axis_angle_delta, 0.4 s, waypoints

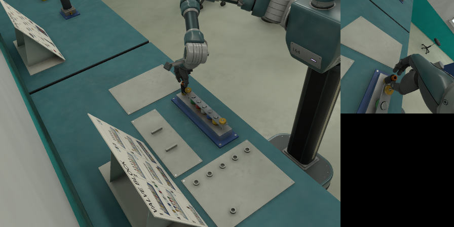R 452 -273 909, -1 0 -100, -15 -99 0, 25, tips 15 27 124, 24 67 125, 6 66 125, -10 40 66, -21 39 60. Base. Camera 957 577 1733, -31 -63 -71, -84 54 -11

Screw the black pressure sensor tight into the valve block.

position: 0.2 -0.1 0.0; rotation: 0.00 0.00 1.00 50.9; gripper: 2.5; thumb: 0.0 0.0 0.0; index: 0.0 0.1 -0.1; middle: 0.0 0.0 0.0; ring: 0.0 0.0 -0.1; little: 0.0 0.0 0.0
base: 0.0 0.0 0.0
